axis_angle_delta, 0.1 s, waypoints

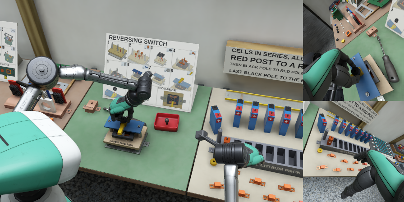R 535 -308 1069, 0 0 -100, 100 0 0, 96, tips 15 -12 123, 21 106 124, 4 106 125, -13 107 122, -28 104 102. L 502 177 982, 0 0 -100, 45 -89 0, 12, tips 15 -28 125, 15 -66 126, 6 -43 74, -10 -40 66, -21 -39 60. Base. Camera -41 -550 1926, 50 52 -69, 68 -73 -5

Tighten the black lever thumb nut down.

right position: 0.0 0.0 0.0
left position: 0.0 0.0 0.0; rotation: 0.01 0.03 -1.00 1.0; gripper: 0.0; thumb: 0.2 -2.0 -0.6; index: 0.4 2.5 -0.8; middle: 0.0 0.0 -0.3; ring: 0.0 0.0 -0.3; little: 0.1 0.0 -0.3
base: 0.0 0.0 0.0
